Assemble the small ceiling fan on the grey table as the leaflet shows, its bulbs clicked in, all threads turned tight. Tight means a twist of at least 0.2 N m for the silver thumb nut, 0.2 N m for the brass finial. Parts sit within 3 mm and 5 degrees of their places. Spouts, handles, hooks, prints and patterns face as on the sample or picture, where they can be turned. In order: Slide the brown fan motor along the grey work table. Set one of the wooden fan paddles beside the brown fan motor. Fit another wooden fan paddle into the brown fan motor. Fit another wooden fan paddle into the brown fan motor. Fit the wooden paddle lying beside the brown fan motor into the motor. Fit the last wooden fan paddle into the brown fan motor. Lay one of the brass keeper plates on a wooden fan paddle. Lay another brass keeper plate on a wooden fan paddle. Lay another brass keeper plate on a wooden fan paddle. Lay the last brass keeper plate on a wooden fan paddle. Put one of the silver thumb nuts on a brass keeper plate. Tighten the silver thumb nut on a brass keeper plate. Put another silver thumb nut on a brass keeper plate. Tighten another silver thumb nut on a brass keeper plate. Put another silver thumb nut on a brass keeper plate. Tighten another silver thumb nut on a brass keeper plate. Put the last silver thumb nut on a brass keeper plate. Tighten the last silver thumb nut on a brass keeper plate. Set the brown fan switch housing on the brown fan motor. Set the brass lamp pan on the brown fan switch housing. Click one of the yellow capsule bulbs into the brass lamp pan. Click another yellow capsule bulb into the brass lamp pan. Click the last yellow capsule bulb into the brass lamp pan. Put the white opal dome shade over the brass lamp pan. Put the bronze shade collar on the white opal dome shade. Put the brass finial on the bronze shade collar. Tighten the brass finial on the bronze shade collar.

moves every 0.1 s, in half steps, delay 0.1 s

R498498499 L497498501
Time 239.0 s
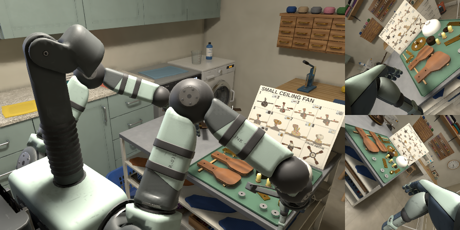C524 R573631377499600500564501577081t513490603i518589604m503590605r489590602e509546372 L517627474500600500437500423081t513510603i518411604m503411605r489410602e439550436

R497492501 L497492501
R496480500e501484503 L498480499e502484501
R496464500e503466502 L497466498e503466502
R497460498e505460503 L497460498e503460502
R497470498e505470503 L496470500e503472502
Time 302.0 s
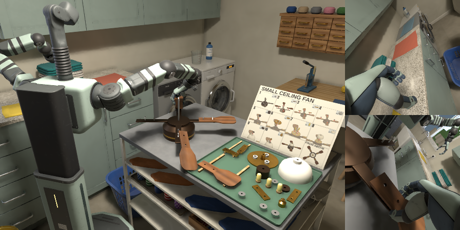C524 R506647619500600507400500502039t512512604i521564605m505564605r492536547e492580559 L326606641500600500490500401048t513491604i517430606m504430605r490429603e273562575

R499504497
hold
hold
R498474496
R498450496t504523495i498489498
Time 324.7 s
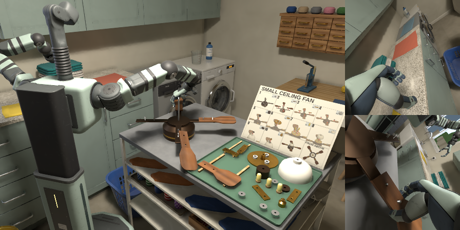C524 R506651619500599516400500500039t512512605i519564605m505563605r492536547e494579556 L326606641500600500490500401048t513491604i517430606m504430605r490429603e273562575

Rt500506499i500497499m500497499
Rt500499500i500501500m500501500
hold
R499500497t500499500i500501500m500501500
Ri500501500
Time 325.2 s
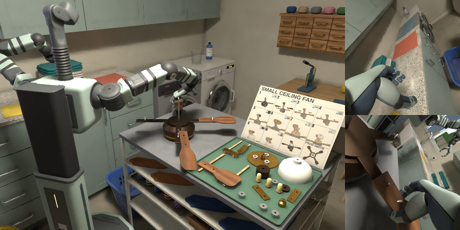C524 R506651619500599516400500500043t512510605i520565605m505565605r492536547e494580556 L326606641500600500490500401048t513491604i517430606m504430605r490429603e273562575

Rt500498500i500503500m500503500
Rt500494500i500506500m500506500r500499502
Rt500494500i500507500m500508500r500499504
Rr500498505
Rt500499500i500503500r500499505
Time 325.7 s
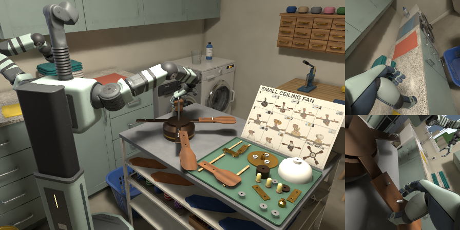C524 R506652619500599516400500500054t512505605i520572605m505572605r492535550e494580556 L326606641500600500490500401048t513491604i517430606m504430605r490429603e273562575

Rr500499504
R498494499r500500503
R497482498
R497468498
R498454496
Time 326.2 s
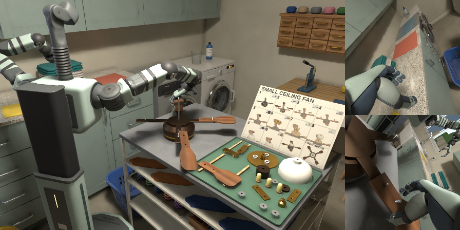C524 R506650619500599516400500500057t512505605i520573605m505574605r492534555e494580556 L326606641500600500490500401048t513491604i517430606m504430605r490429603e273562575

R499446497
R499450497
R498460499
R498478499
R498490499
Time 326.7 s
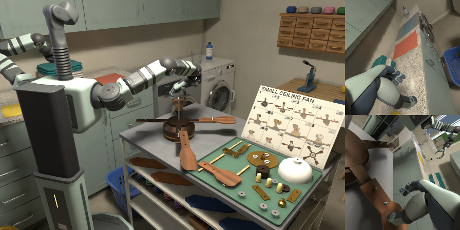C524 R506638619500599516400500500057t512505605i520573605m505574605r492534555e493574554 L326606641500600500490500401048t513491604i517430606m504430605r490429603e273562575

hold
hold
B499498497
B497492487
B494482472
B491473457
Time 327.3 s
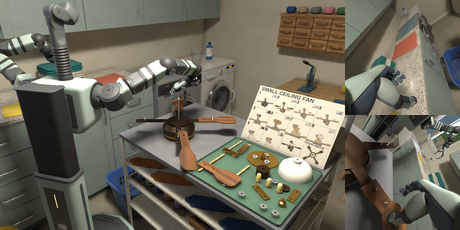C524 R508638617501599516400500501057t512505605i520573605m505574605r492534555e494574552 L328607641500600500488500401048t513491604i517430606m504430605r490429603e275562576

B487465444
B485460435
B483456429
R495496497500500500500 B482454425
B482455426
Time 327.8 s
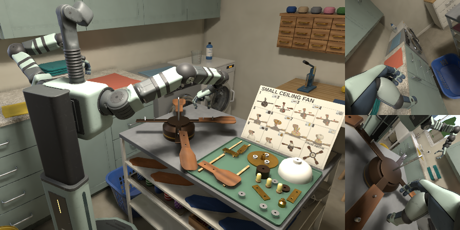C524 R542638575503599516402500522057t512505605i520573605m505574605r492534555e515574514 L371606636500600500468500405048t513491604i517430606m504430605r490429603e305562584

B483457429
B484461436
B487466445
B490474458
B494483472
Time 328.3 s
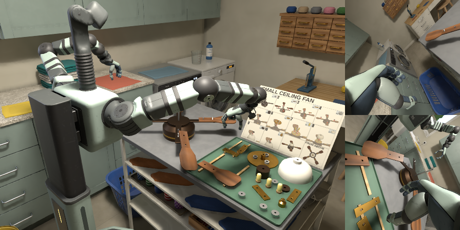C524 R570638517507599515411499545057t512505605i520573605m505574605r492534555e528574466 L418606618500600500446500416048t513491604i517430606m504430605r490429603e341562584

B497492486
hold
hold
hold
hold
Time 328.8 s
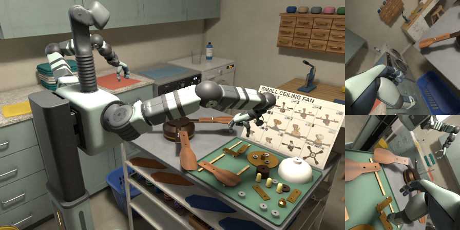C524 R572638506508599514413500550057t512505605i520573605m505574605r492534555e529574456 L427606614500600500442500419048t513491604i517430606m504430605r490429603e349562583

hold
hold
hold
hold
hold
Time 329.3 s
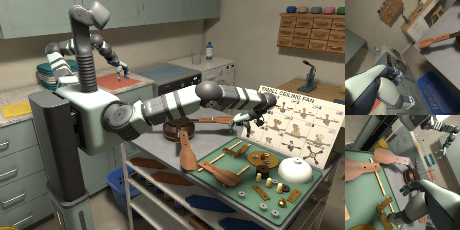C524 R573638505508599514413500550057t512505605i520573605m505574605r492534555e529574456 L427606613500600500442500419048t513491604i517430606m504430605r490429603e349562583

hold
R487498499496514502500t501499500i500501500m500501500
R474500500493528507500
R465500499492536509500
R465500499490536508500
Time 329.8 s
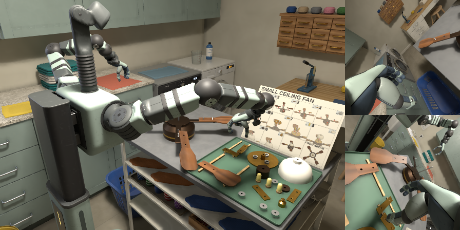C524 R570638505507599511418499558058t513504605i520574605m505574605r492534555e528571454 L427606613500600500442500419048t513491604i517430606m504430605r490429603e349562583

R467498500490536508500
R467500500490536508500
R467500500490536508500
R467500500490536508500
R467500500490536508500
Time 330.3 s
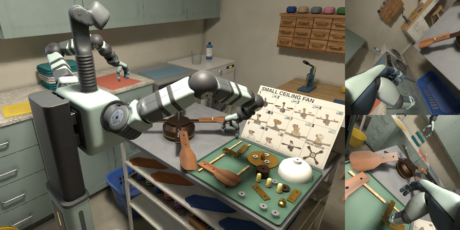C524 R562638505501600500442501581058t513504605i520574605m505575605r492534555e523562447 L427606613500600500442500419048t513491604i517430606m504430605r490429603e349562583

R467500500492536509500
R468500501492536509500
R468500501490536508500
R467500500490536508500
R467500500490536508500
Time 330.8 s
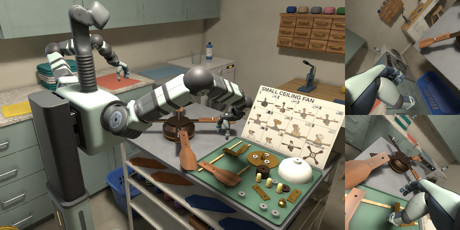C524 R553639505492599492471505596058t513504605i520574605m505575605r492534555e519558442 L427606613500600500442500419048t513491604i517430606m504430605r490429603e349562583

R468500499490536508500
R468500499490534508500e493496481
R468500499492534509500e493498481
R467500500492536509500
R468500499495536511500
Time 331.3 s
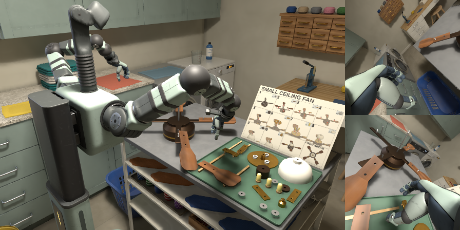C524 R545639505482597487502513599058t513504605i520574605m505575605r492534555e516555436 L427606613500600500442500419048t513491604i517430606m504430605r490429603e349562583

R469500500500536512500
R469500497502536511500
R470502495502536511500
R469500497503536514500
R469500497503536514500
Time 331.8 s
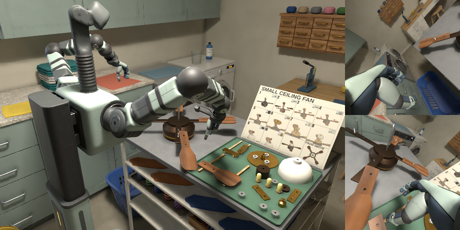C524 R536639505469595495533516593058t513504605i520574605m505575605r492534555e514556429 L427606613500600500442500419048t513491604i517430606m504430605r490429603e349562583

R469500497502536511500
R470502495502534511500
R469502497502532511500e502530466
R471502498502530511500e519574451
R473500497502530511500e524590451
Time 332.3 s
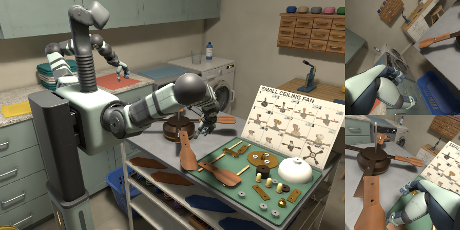C524 R528640505459591508559519578058t513504605i520574605m505575605r492534555e512560421 L427606614500600500442500419048t513491604i517430606m504430605r490429603e349562583

R473502495501534513500e517578461
R473504495501534513500e508552479
R474508496501534513500e506538487
R479512496502536511500e507542488
R483518497505536510500e509552489
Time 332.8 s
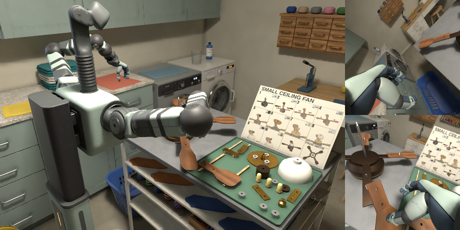C524 R522641505454586524577525558058t513504605i520574605m505575605r492534555e516578412 L427606613500600500442500419048t513491604i517430606m504430605r490429603e349562583

R489522495506534509500e507552488
R492524495507534507500e504542493
R495520497506524506500
hold
R498502499500502500500
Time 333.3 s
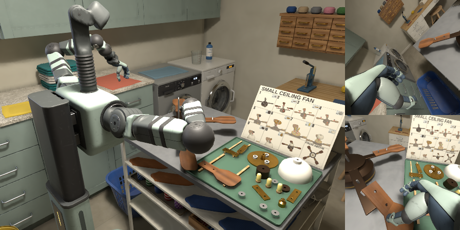C524 R519646504457580542589529535058t513504605i520574605m505575605r492534555e518589410 L427606613500600500442500419048t513491604i517430606m504430605r490429603e349562583

hold
hold
R491514504
R483530513501500498500e512484522
R479538518e517480532
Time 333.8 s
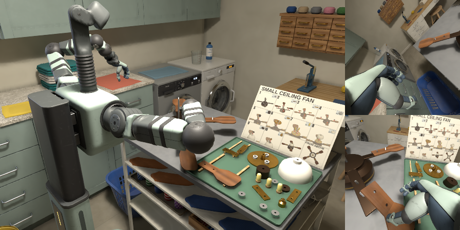C524 R519647505458580542589529534058t513504605i520574605m505575605r492534555e518589410 L427606613500600500442500419048t513491604i517430606m504430605r490429603e349562583

R482538517499502497500e520478536
R486530515e518480535
R487520509501500498500e512486526
R492510505e506492513
hold
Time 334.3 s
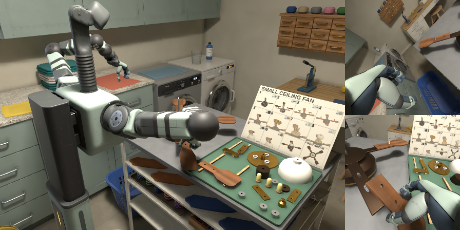C524 R515656509459581542590528533058t513504605i520574605m505575605r492534555e522584418 L427606614500600500442500419048t513491604i517430606m504430605r490429603e349562583

hold
Ri500498500m500498500
Rt500503500i500495500m500495500
hold
Ri500495500m500495500
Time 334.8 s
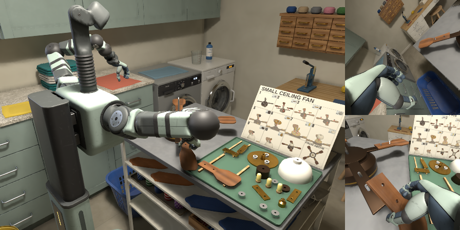C524 R514657510459581542590528534054t513505605i520571605m505572605r492534555e522583419 L427606613500600500442500419048t513491604i517430606m504430605r490429603e349562583

Rt500503500i500495500m500495500
Rt500503500i500495500m500495500
Ri500495500m500495500
Rt500503500i500495500m500495500
Rt500503500i500495500m500495500
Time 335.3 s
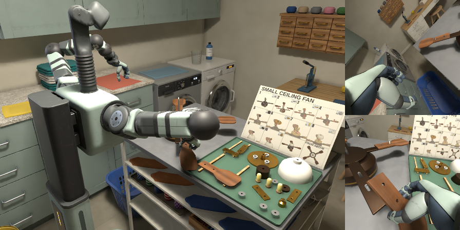C524 R514657510459581542590528534044t513509605i520564605m505565605r492534555e522583419 L427606613500600500442500419048t513491604i517430606m504430605r490429603e349562583

Rt500499500i500499500m500498500
Rt500508499i500497499m500497499
Rt501517498i499494499m500494498r500500498
Rt501523496i499490498m500491497
Rr500500497
Rt501523495i499487497m500488496
Rt502522496r500500498
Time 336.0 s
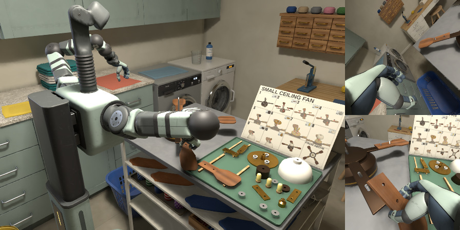C524 R514657510459581542590528534039t513511605i520562605m505563605r492534553e522583419 L427606613500600500442500419048t513491604i517430606m504430605r490429603e349562583

Rr500500498
R498496499r500500498
R500486500
R502472501r500500498
R506458506
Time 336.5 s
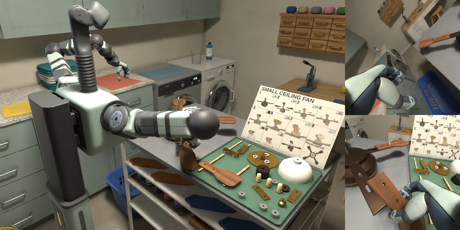C524 R515655510459581542590528534039t513511605i520562605m506562605r492534550e522583419 L427606613500600500442500419048t513491604i517430606m504430605r490429603e349562583

R511448512
R510444518495502497500m499489497r500501498
R501444522488506493500
R485446528478508486500
R474448531472512480500
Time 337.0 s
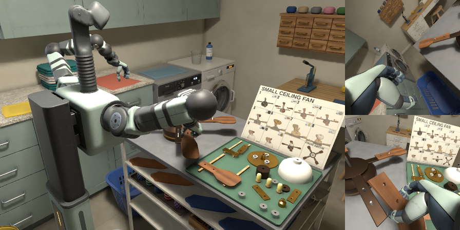C524 R516642514463584539592526530039t513511605i520562605m505562605r492535547e520570424 L427606613500600500442500419048t513491604i517430606m504430605r490429603e349562583

R466448531471514479500r499501500
R466450531471514479500
R467450529469514478500
R469454530469514478500
R471466527468514480500
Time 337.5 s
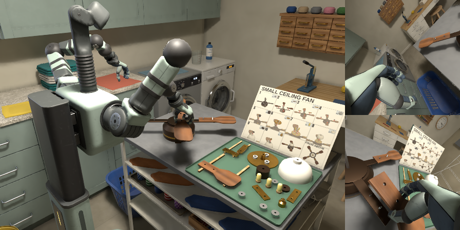C524 R509630521485597517598513512039t513511605i520562605m505562605r491536547e504540456 L427606614500600500442500419048t513491604i517430606m504430605r490429603e349562583

R477482521470514481500
R484506514470512484500
R493522507474510486500
R497518501484506492500
R499506497
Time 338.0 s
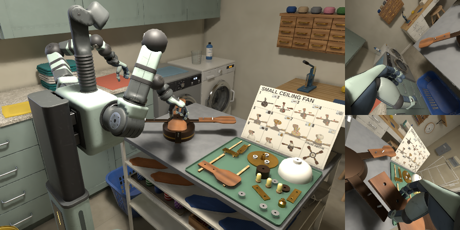C524 R505630526501600492600499500039t513511605i520562605m505562605r491536547e485535482 L427606614500600500442500419048t513491604i517430606m504430605r490429603e349562583

hold
hold
hold
hold
R501500498
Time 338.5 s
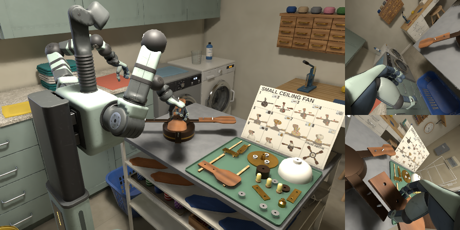C524 R505630525501600491600499499039t513511605i520562605m505562605r491536547e484536484 L427606614500600500442500419048t513491604i517430606m504430605r490429603e349562583

R504500498e510506504
hold
hold
hold
hold
R499518494
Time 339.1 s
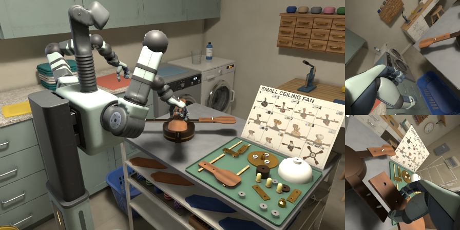C524 R506630525501600491600499499039t513511605i520562605m505562605r491536547e485536484 L427606614500600500442500419048t513491604i517430606m504430605r490429603e349562583

R500538493
R501554491503498499500
R502560489
R501552491
R499538494501500498500
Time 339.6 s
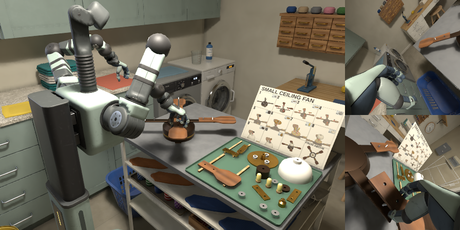C524 R506640524501600492600499500039t513511605i520562605m505562605r491536547e487541490 L427606614500600500442500419048t513491604i517430606m504430605r490429603e349562583

R499518494t500523496i499488498
hold
hold
hold
R501500498
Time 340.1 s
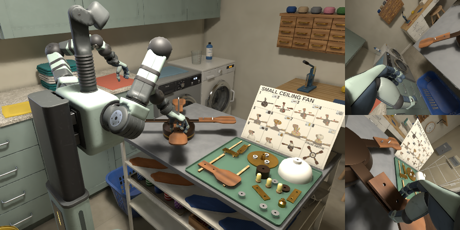C524 R505645524502600492600498500039t512511605i520562605m505562605r491536547e488544494 L427606614500600500442500419048t513491604i517430606m504430605r490429603e349562583

hold
R499502497
R499504497503500499500
R499508497
R501510498503502499500
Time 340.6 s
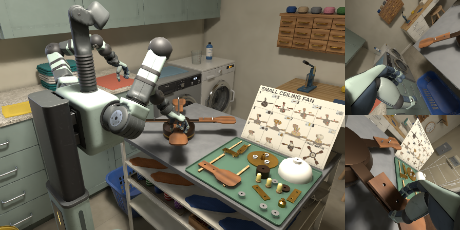C524 R506646524502600493600498500039t512511605i520562605m505562605r491536547e488544494 L427606614500600500442500419048t513491604i517430606m504430605r490429603e349562583

R501508498
R499504497t502523495
hold
hold
hold
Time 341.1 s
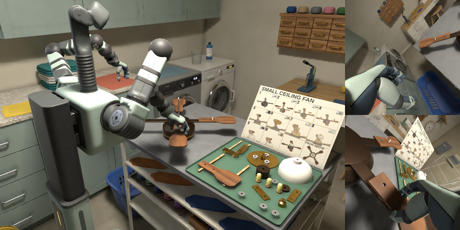C524 R505648524502600494600498499039t512511604i520562605m505562605r491536547e488545495 L427606614500600500442500419048t513491604i517430606m504430605r490429603e349562583

hold
hold
R500498496
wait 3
R499506497
R499514497
hold
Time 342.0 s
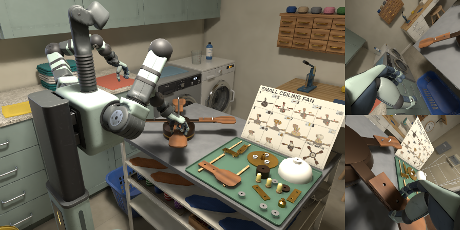C524 R505649524502600494600498499039t513511604i520562605m505562605r491536547e489545496 L427606614500600500442500419048t513491604i517430606m504430605r490429603e349562583

hold
Rt503523496
hold
R499500497
R499504497
